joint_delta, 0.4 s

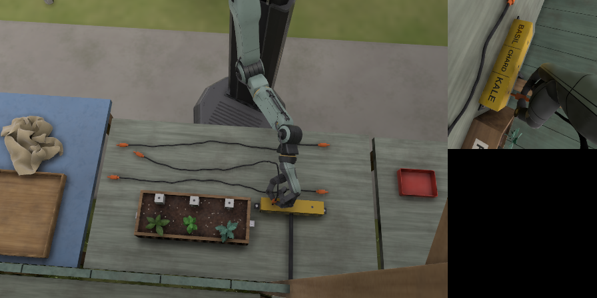R joints -51 10 97 -36 -48 -39, 583 396 94, 85 -28 -45, 29 96 -6, 2, tips 23 40 128, 24 69 131, 8 54 75, -14 52 67. Torso joints 663. Base. Camera 925 370 1457, -31 -16 -94, -46 89 0

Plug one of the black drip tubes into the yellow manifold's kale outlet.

R510499502523508503498t501507497i501493497m500500500r500500500 B500500500
